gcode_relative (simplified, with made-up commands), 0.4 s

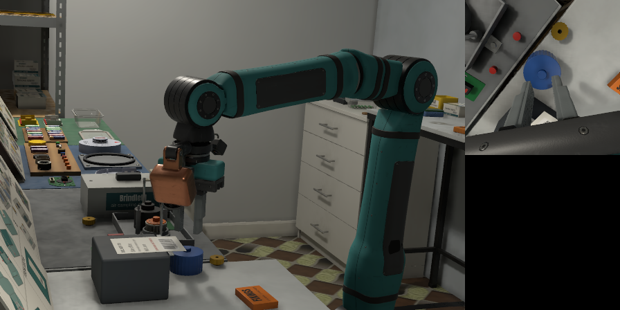R 504 203 83, 0 0 -100, -86 52 0, 25. Base. Camera 708 1407 465, -22 -95 -20, -98 21 6

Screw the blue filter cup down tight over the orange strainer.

G91 G1 X0.1 Y-0.3 Z-4.2
